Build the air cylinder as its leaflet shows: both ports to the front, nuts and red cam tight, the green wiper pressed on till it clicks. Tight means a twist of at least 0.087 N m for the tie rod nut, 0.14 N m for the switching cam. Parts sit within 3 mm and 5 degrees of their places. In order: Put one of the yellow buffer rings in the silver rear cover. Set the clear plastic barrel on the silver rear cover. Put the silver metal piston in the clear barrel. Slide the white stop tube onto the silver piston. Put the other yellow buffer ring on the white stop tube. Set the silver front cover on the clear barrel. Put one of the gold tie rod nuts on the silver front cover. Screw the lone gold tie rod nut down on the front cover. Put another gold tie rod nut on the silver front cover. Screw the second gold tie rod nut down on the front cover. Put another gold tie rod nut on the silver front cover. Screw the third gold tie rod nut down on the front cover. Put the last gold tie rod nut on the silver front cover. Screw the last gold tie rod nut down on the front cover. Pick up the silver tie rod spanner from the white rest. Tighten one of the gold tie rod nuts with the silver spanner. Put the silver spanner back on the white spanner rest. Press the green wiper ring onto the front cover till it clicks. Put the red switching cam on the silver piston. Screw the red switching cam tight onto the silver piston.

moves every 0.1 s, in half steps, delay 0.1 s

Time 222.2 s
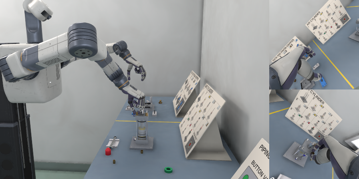C512 R501580531500600501597500475000t515536624i516557625m506543572r490541563l479539557e457496464 L500556630500600500403500526072t515496624i523410626m506410625r490460566l479461559e411516686

R503500501498614501500i501492497m500500497r500500497l501501498
R500500500498612501500t502510497m500500497l501501498e525520589
R499500498500614500500i501491497m500500497r500500497l500500498
R499500498498614501500m500500497l500500498
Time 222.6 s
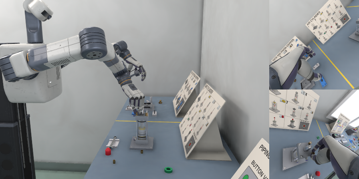C512 R501580531501600501554501416000t515537624i516557625m507544568r490541560l479540554e462500480 L500556630500600500403500526072t515496624i523410626m506410625r490460566l479461559e411516686

R499500498499612503500m500500497r500501497l500500498e514536560
R497500499499612503500
R497498499500608500500m500500497l500501499
R496500501498584501500r499501499l500501499
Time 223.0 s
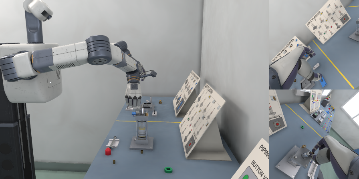C512 R501580531500600501492501400000t515537624i516557625m507544566r490541557l479540552e464505488 L500556630500600500403500526072t515496624i523410626m506410625r490460566l479461559e411516686

R497500502501556502500e498488533
R497500502500528500500m500501499r499501499l500501499e494466530
R498498501
hold
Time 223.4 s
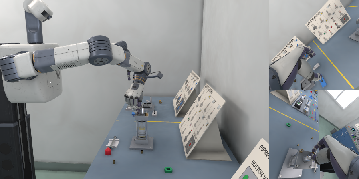C512 R501580531501600500458500409000t517537624i516557625m507545563r490542556l478541551e463505495 L500556630500600500404500526072t515496624i523410626m506410625r490460566l479461559e411516686

hold
hold
R498498501501496502500t499505499i501495499
R498500501501492502500t501500500i500500501e503508493
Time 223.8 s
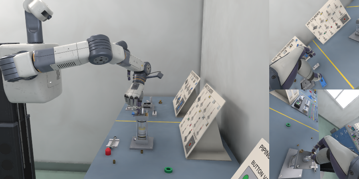C512 R501580531500600501458501409000t517537624i516558625m507545563r489543556l478541551e463505495 L500556630500600500403500526072t515496624i523410626m506410625r490460566l479461559e411516686

R500500500500482500500t500498500i500502500e503512486
R497500499500466500500t500496500i499503499e503516476
R499500498500436500500
R502500499500410500500e494472466
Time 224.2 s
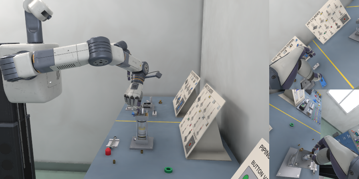C512 R500580531500600501472501404003t517534624i516560625m507545563r489542556l478541551e464507493 L500556630500600500403500526072t515496624i523410626m506410625r490460566l479461559e410516686

R502500499501392497500t499498500i500502500m500501503r500498503l501498502
R500498500501388497500t499498500m500500505r500498506l501498505
R499500498500388500500t499498500m500497506r501498506l501498505
R502500499500390500500t499498500i500501500m499499506r500500502
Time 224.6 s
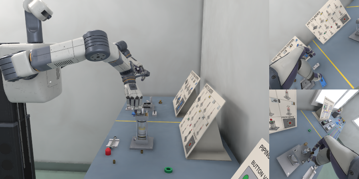C512 R500580531500600500548501412007t516531624i516563625m507544568r490540561l479539555e462500482 L500556630500600500403500526072t515496624i523410626m506410625r490460566l479461559e410516686

R502500499500390500500m499501504r500500502l500500502
R500500500502390499500m500501504r500500502l500500502e474482414
R500498500502388499500
R500500500502394499500m500500502r500500502l500500502e466492409
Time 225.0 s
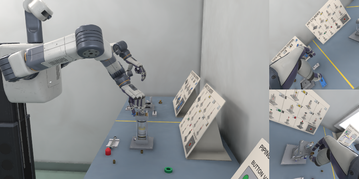C512 R501580531499600500591501459009t516530624i516564625m506544573r490540564l479539558e459497470 L500556630500600500403500526072t515496624i523410626m506410625r490460566l479461559e410516686

R500498500502416499500r500500502
R500500500502444499500t500504500i500497500
R501500502502470499500
R501500502500486500500i500497500
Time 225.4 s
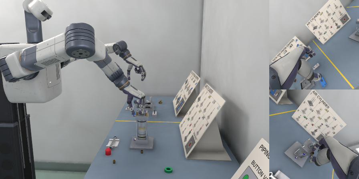C512 R501580531500600500599500510005t516533624i516562625m506544574r490540566l478539559e453496456 L500556630500600500403500526072t515496624i523410626m506410625r490460566l479461559e410516686

R501500502501498502500t499503500i500497500
R500500500501506502500t499503500i500497500
R501500502500518500500i500496500
R501500502500534500500t500501500i500499500e512496528
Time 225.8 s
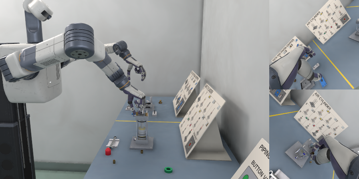C512 R501580531500600501600500508001t515535624i516559625m506544574r490540566l478539559e454496456 L500556630500600500403500526072t515496624i523410626m506410625r490460566l479461559e411516686

R501502502500564500500t501505498i501496498m500500499r500500499l501500499
R503502501500592500500t501509497i501492497m500500497r500500497l501500497e529500577
R501500502498608501500t501510497
R503500501498612501500t502510497m500500497r500500497l501500497e529510594
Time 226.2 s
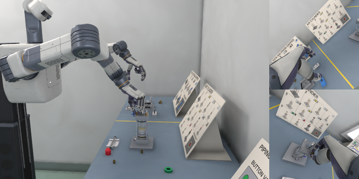C512 R501580531500600501590501457000t514536624i516557624m506544572r490540563l479539557e458497468 L500556630500600500403500526072t515496624i523410626m506410625r490460566l479461559e411516686

R502500499498614501500i501492498m500500497r500500497
R501500497498616501500m500500497l501501498
R499500498498616501500t502510497i501492497m500500497r500500497l500500498
R499500498498614501500e515540562
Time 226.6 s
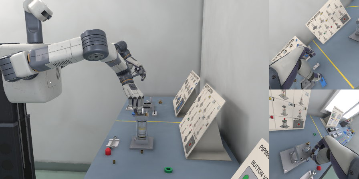C512 R501580531500600501545501411000t515536624i516557625m506544568r490540561l480540554e462500480 L500556630500600500403500526072t515496624i523410626m506410625r490460566l479461559e411516686

R499500498498612501500m500500497r500501497l500500498
R497500499498608501500
R496500501499584503500m500500497l500501499
R496500501499554503500t501508498i501494498e498486533
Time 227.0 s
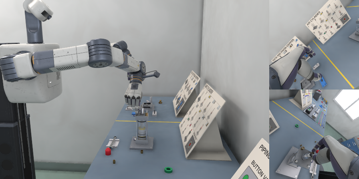C512 R501580531500600500475500403000t515537624i516557625m506545565r490541557l479539552e464508490 L500556630500600500403500526072t515496624i523410626m506410625r490460566l479461559e411516686

R498500501500526500500t500502499i500498499m500500501
R498498501499504498500t499499500i500501500r500500501l500499501
R498500501500484500500t499497500i500503500e499500491
R499500498500466500500t499496500i500503500e501506480
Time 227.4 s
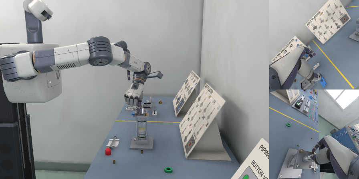C512 R500580531500600500462500407002t515535624i516559625m507545566r490541558l478539553e464507494 L500556630500600500403500526072t515496624i523410626m506410625r490460566l479461559e411516686

R502500499502436499500
R500500500502410499500t500497500m500500502r500500501l501500501
R500498500502394499500i499501500m500498504r500499504l500500503
R499500498500390500500i499502500m500499504l500500503
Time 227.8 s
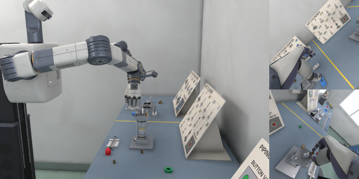C512 R501580531500600501504501400006t515531624i516561625m507544567r491541559l479539554e464505489 L500556630500600500404500526072t515496624i523410626m506410625r490460566l479461559e410516686

R499500498500390500500t500499500m500499504r500500504l501499503
R502500499500388500500r499501504l500500502
R500500500502388499500m500500502l500500502e477472422
R500500500502388499500m500500502r500500502
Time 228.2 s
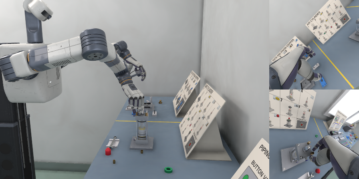C512 R501580531499600500576501435008t515530624i515563625m507543572r490541565l478539558e460498474 L500556630500600500403500526072t515496624i523410626m506410625r490460566l479461559e410516686

R500500500502388499500l501500502e469482413
R500498500502394499500m499501502
R500498500502418499500
R502500499502444499500t500504501i500497501
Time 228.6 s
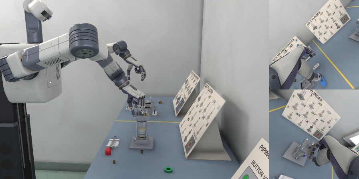C512 R500580531499600500600501492008t515530624i515563625m506543574r490540566l479539559e456496462 L500556630500600500403500526072t515496624i523410626m506410625r490460566l479461559e410516686

R503502501502468499500
Rt500505500i500496500
Ri500497499
R500500500500506500500t500507498i501493498m500500499r500500499l500501499
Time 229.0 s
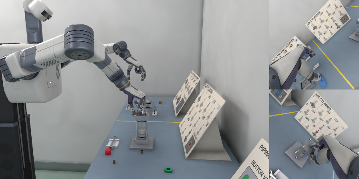C512 R501580531500600501599500512002t515535625i516560625m506544574r490540566l479539560e453497455 L500556630500600500403500526072t515496624i523410626m506410625r490460566l479461559e410516686

R500500500500518500500t501511497i502490497m500500497r500500497l500500497e507494517
R501500502500534500500t501510497
R501500502500564500500t501507498i501494498m500500497r500500497l501500497
R501500502498592501500m500500497r500500497e529502577
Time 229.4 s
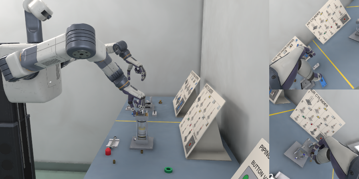C512 R501580531500600501600500491000t514536624i517557625m506544571r490540563l479539556e455497460 L500556630500600500403500526072t515496624i523410626m506410625r490460566l479461559e411516686

R501500502498608501500t502509497i501493498m500500497r500500497l501501498
R501498502498612501500t502510496i501492497m500500497r500500497l500500498e529512594
R501500502498614501500t502511496i501491497m500500497r500500497l500500498
R502498499498614501500m500500497l500500498e521526579
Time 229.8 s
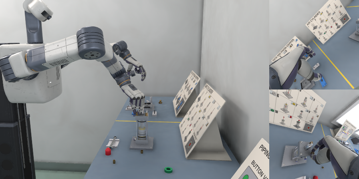C512 R501580531500600501569501427000t514537624i516557625m506544567r491540559l479539554e461499476 L500556630500600500403500526072t515496624i523410626m506410625r490460566l479461559e411516686

R500500500498614501500m500500497r499501498l500501498
R500498500498614501500t503510497m500500497
R500500500498614501500e510542551
R499500498500608500500m500501498r500501499l500501499
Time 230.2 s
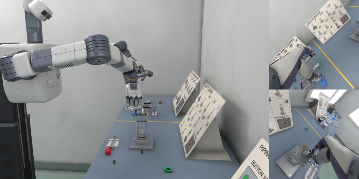C512 R501580531500600500500500400000t515537624i516557625m506544564r490541557l479540552e464507488 L500556630500600500403500526072t515496624i523410626m506410625r490460566l479461559e411516686

R497500499500584500500
R496500501501556502500e498482533
R498500501501528502500r500502499l500501500e493462529
R500498500500510500500
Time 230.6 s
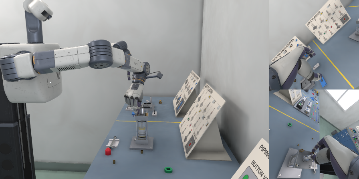C512 R501580531500600501460500408000t516537624i516557625m506545563r490542556l478541551e464509492 L501556630500600500403500526072t515496624i523410626m506410625r490460566l479461559e411516686

hold
R500498500500500500500
hold
hold
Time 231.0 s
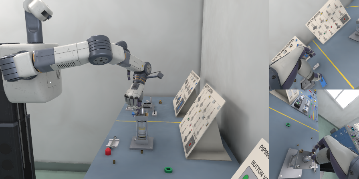C512 R501580531500600501458500409000t516537624i516557625m506545563r490543556l478542551e464505495 L500556630500600500403500526072t515496624i523410626m506410625r490460566l479461559e411516686

R498500501500498500500t500505499i501495499
R498500501499494498500t501500500i500499500e501506494
R498500501499482498500t500498500i500502500e502510489
R498500501500468500500t500496500i499504500e504516481
R500500500500438500500
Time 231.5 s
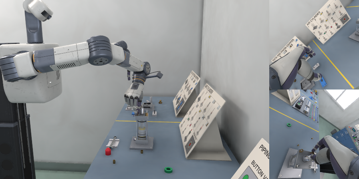C512 R501580531500600500465500406002t517535624i516559625m506545563r490543556l478542551e464507493 L500556630500600500403500526072t515496624i523410626m506410625r490460566l479461559e411516686

R500500500500410500500t500497500
R499500498500392500500t500498500i500502500m500501503r500499502l500500502
R499500498500388500500t499498500m500499506r500498506l501498505
R501500497500388500500m500497506r500499504l501497504
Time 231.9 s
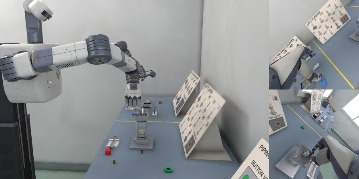C512 R501580531500600500513500401007t516532624i515562625m506545563r490543556l478542551e463504487 L500556630500600500403500526072t515496624i523410626m506410625r490460566l479461559e410516686

R502500499500388500500m500499506r500497504l501498504e481466428
R500500500500390500500m500501504r500498504l500500503
R500498500500390500500m500501503l500500503e474476417
R500498500502390499500m500500502
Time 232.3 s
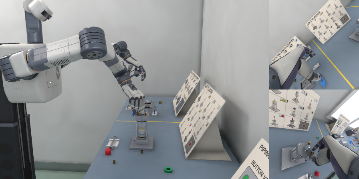C512 R501580531500600500582500442008t515531624i516563626m506544571r490539564l479540558e459497471 L500556630500600500404500526072t515496624i523410626m506410625r490460566l479461559e410516686

R500500500502392499500m500500502r500501502e466490409
R500500500502416499500m500500502l500500501
R502500499502444499500t499505500i500495500
R501500502500470500500
